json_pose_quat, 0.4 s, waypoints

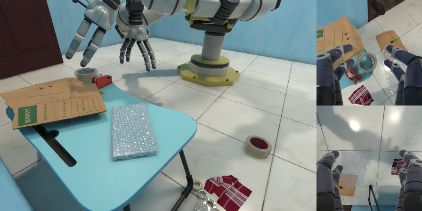R 748 -215 238, 0 0 -100, -4 100 0, 202, tips 29 -117 235, 29 116 235, -29 116 235, -29 -116 235. L 1155 -168 386, 49 -34 -80, -58 -82 0, 115, tips 29 71 234, 29 -70 235, -29 -70 235, -29 70 235. Camera 1528 557 586, -68 -51 -53, -61 79 3
{"right": {"position": [0.748, -0.215, 0.238], "rotation": [0.001, 0.021, -1.000, -0.002], "gripper": 0.202, "thumb": [0.029, -0.117, 0.235], "index": [0.029, 0.116, 0.235], "middle": [-0.029, 0.116, 0.235], "ring": [-0.029, -0.116, 0.235]}, "left": {"position": [1.155, -0.168, 0.386], "rotation": [0.094, 0.904, -0.287, 0.302], "gripper": 0.115, "thumb": [0.029, 0.071, 0.234], "index": [0.029, -0.070, 0.235], "middle": [-0.029, -0.070, 0.235], "ring": [-0.029, 0.070, 0.235]}}

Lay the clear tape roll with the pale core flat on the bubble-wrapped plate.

{"right": {"position": [0.748, -0.215, 0.237], "rotation": [0.002, 0.022, -1.000, -0.002]}, "left": {"position": [1.166, -0.161, 0.342], "rotation": [0.095, 0.904, -0.287, 0.302], "gripper": 0.097, "thumb": [0.029, 0.067, 0.234], "index": [0.029, -0.067, 0.234], "middle": [-0.029, -0.067, 0.234], "ring": [-0.029, 0.067, 0.234]}}
